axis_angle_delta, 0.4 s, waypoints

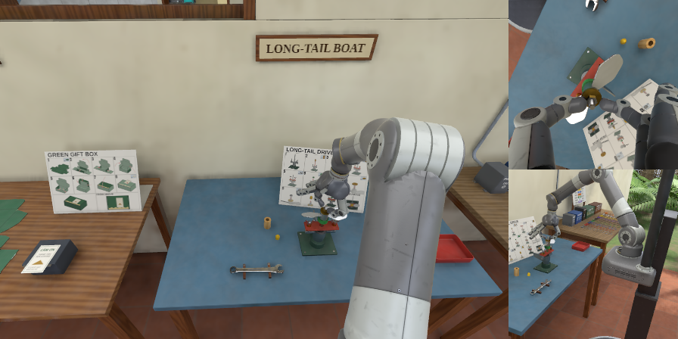R 650 -140 228, 6 4 -100, 82 57 7, 20, tips 0 -23 158, 30 114 166, 0 20 160, -30 120 161. Base. Camera 26 154 928, 78 -2 -63, -3 -100 0

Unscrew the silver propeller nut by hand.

position: 0.0 -0.1 0.0; rotation: -0.01 0.00 -1.00 47.7; thumb: 0.0 0.0 0.0; index: 0.0 0.7 -0.5; middle: 0.0 0.0 0.0; ring: 0.0 0.5 -0.4
base: 0.0 0.0 0.0
